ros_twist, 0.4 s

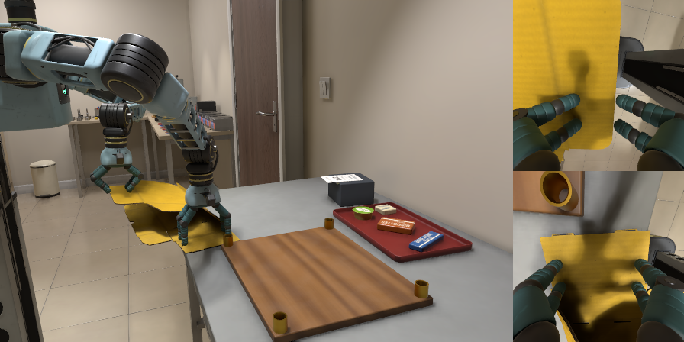R 415 -213 15, 0 0 -100, -100 -5 0, 98, tips 19 -57 131, 19 57 131, -19 57 131, -19 -57 131. L 215 12 90, -8 -1 -100, -99 -10 8, 41, tips 19 28 112, 19 -29 114, -19 -29 114, -19 28 112. Base. Camera 236 -1130 401, 32 92 -24, 94 -34 -4

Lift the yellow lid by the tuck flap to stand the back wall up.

right_twist: {linear: {x: 0.000, y: 0.000, z: 0.000}, angular: {x: 0.00, y: 0.00, z: 0.00}}
right_gripper: {position: 0.099}
right_thumb: {thumb_x: 0.000, thumb_y: 0.000, thumb_z: 0.000}
right_index: {index_x: 0.000, index_y: 0.000, index_z: 0.000}
right_middle: {middle_x: 0.000, middle_y: 0.000, middle_z: 0.000}
right_ring: {ring_x: 0.000, ring_y: -0.001, ring_z: -0.002}
left_twist: {linear: {x: 0.140, y: 0.014, z: 0.177}, angular: {x: 0.00, y: 0.00, z: 0.01}}
left_gripper: {position: 0.040}
left_thumb: {thumb_x: 0.000, thumb_y: 0.000, thumb_z: 0.000}
left_index: {index_x: 0.000, index_y: 0.005, index_z: -0.004}
left_middle: {middle_x: 0.000, middle_y: 0.005, middle_z: -0.002}
left_ring: {ring_x: 0.000, ring_y: 0.000, ring_z: 0.000}
cmd_vel: {linear: {x: 0.000, y: 0.000}, angular: {z: 0.000}}
